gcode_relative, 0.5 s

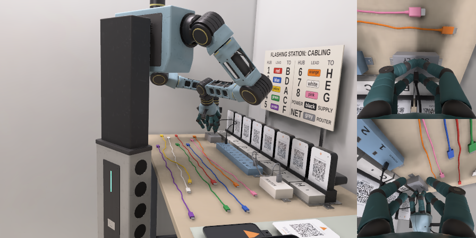R 398 -22 119, 46 20 -87, -41 91 0, 38, tips 19 -27 131, 19 27 131, -19 27 131, -19 -27 131. L 529 55 62, 0 0 -100, 58 82 0, 0, tips 19 6 127, 19 -4 126, -19 -11 130, -19 9 130. Base. Camera -780 -900 407, 72 67 -18, 68 -73 3

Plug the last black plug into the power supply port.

T1 G91 G1 X0.0 Y0.0 Z0.0 A0.0 B0.0 C0.0 S38.5
T2 M100 (thumb) 0.0 26.4 15.8
T2 M100 (index) 0.0 -35.9 27.2
T2 M100 (middle) 0.0 -35.2 26.8
T2 M100 (ring) 0.0 34.2 27.6
